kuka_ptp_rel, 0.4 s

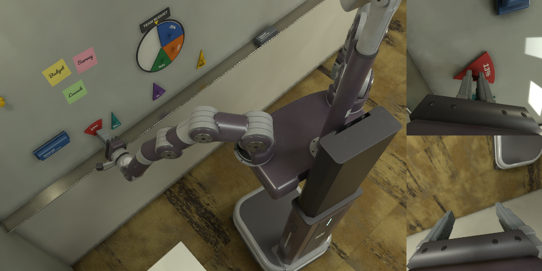R joints 49 41 39 88 0 12 -49, 296 -457 854, 0 0 -100, 0 100 0, 94. L joints 58 77 45 28 -50 -69 -90, 512 609 930, 98 21 0, 8 -38 92, 14. Torso joints 799. Base. Camera -430 583 2237, 47 -21 -86, -49 -87 -6

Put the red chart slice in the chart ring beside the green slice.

R: PTP_REL {A1 0.08, A2 -0.05, A3 0.03, A4 0.06, A5 0.11, A6 -0.06, A7 -0.19}
L: PTP_REL {A1 0.73, A2 -1.33, A3 1.51, A4 0.92, A5 -0.39, A6 -1.03, A7 -0.65}
L: GRIP(12.5)
